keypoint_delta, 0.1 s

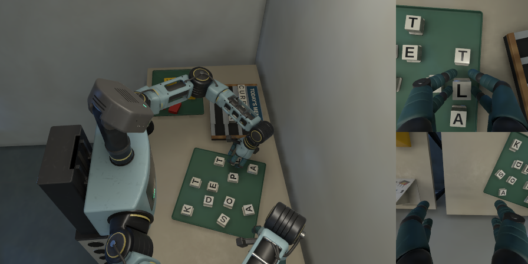R 183 860 244, 0 100 0, -8 0 100, 112, tips 19 -66 131, 19 66 131, -19 66 131, -19 -66 131. L 151 1105 697, -37 93 8, 20 0 98, 17, tips 19 18 129, 19 -16 129, -19 -24 131, -19 24 131. Base. Camera 1162, 0 80 60, 100 0 0

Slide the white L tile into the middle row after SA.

R500500500500500500500500500t500500500i500500500m500500500r500500500 L503481524486500483508500466t500503502i500495502m500503500r500497500 B500500500
